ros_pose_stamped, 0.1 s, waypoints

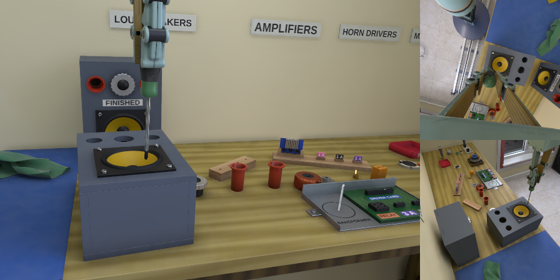R 390 -397 326, 0 0 -100, 98 17 0, 31. Camera -162 -335 369, 91 -27 -31, -27 -96 5
pose: {position: {x: 0.3897, y: -0.3974, z: 0.3261}, orientation: {x: -0.643, y: -0.766, z: 0.000, w: 0.002}}
gripper: {position: 0.0308}

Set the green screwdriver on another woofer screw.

pose: {position: {x: 0.3919, y: -0.4205, z: 0.3260}, orientation: {x: -0.371, y: -0.928, z: 0.002, w: 0.000}}
gripper: {position: 0.0260}
